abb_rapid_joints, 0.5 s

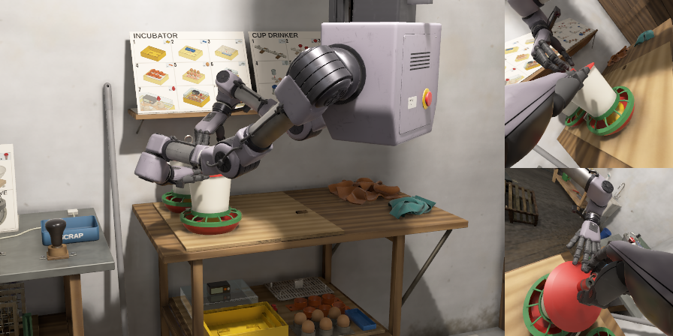R joints 55 4 61 41 -106 -68, 649 -206 253, 0 -1 -100, 17 98 -1, 36, tips 15 21 125, 23 72 126, 5 72 125, -11 40 66, -27 38 59. L joints 47 -14 44 54 -73 -86, 638 -73 147, 14 -45 -88, -6 88 -46, 30, tips 55 -104 74, 30 -143 97, 5 -154 101, -20 -145 97, -44 -122 85. Torso joints 547. Base. Camera -565 1372 641, 54 -81 -21, -83 -56 0
T_ROB_R: MoveAbsJ [54.5,4.1,61.1,40.6,-105.9,-68.1], vmax, fine, tool0;
T_ROB_R: g_MoveTo 36.2;
T_ROB_R: Set_thumb [14.8,21.1,124.7];
T_ROB_R: Set_index [22.7,72.3,125.7];
T_ROB_R: Set_middle [5.0,72.3,124.9];
T_ROB_R: Set_ring [-11.3,40.1,65.9];
T_ROB_R: Set_little [-27.1,37.7,59.5];
T_ROB_L: MoveAbsJ [47.0,-13.9,44.4,53.5,-73.5,-85.7], vmax, fine, tool0;
T_ROB_L: g_MoveTo 29.6;
T_ROB_L: Set_thumb [55.5,-104.2,74.1];
T_ROB_L: Set_index [30.3,-143.2,96.9];
T_ROB_L: Set_middle [5.0,-154.3,100.8];
T_ROB_L: Set_ring [-20.1,-144.9,97.3];
T_ROB_L: Set_little [-44.2,-121.7,85.1];
Set_torso [547.2];
Set_base [0.0,0.0,0.0];

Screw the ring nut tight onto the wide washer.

T_ROB_R: MoveAbsJ [53.6,4.1,62.4,40.7,-106.2,-67.8], vmax, fine, tool0;
T_ROB_R: Set_thumb [14.9,21.0,124.9];
T_ROB_R: Set_index [22.8,72.7,124.9];
T_ROB_R: Set_ring [-11.5,40.1,65.2];
T_ROB_R: Set_little [-27.3,37.6,59.5];
T_ROB_L: MoveAbsJ [46.4,-15.0,44.0,47.6,-73.3,-84.1], vmax, fine, tool0;
T_ROB_L: g_MoveTo 14.6;
T_ROB_L: Set_thumb [55.5,-104.5,74.3];
T_ROB_L: Set_index [28.3,-131.0,108.1];
T_ROB_L: Set_middle [5.0,-124.8,124.0];
T_ROB_L: Set_ring [-20.1,-144.3,97.5];
Set_torso [546.3];
Set_base [0.0,0.1,0.0];
